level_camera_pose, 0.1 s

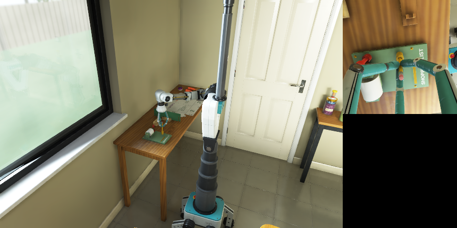R -77 1108 1793, 2 100 -1, 46 -2 -89, 3, tips 0 -7 199, 8 3 200, -7 4 200. Base. Camera 2009, 0 48 87, 100 0 0
R481777698502600499546498411003t500500500i500500500m500500500 B500500500

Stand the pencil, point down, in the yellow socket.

R481779698502600499547498412000t500508497i491493496m507494497
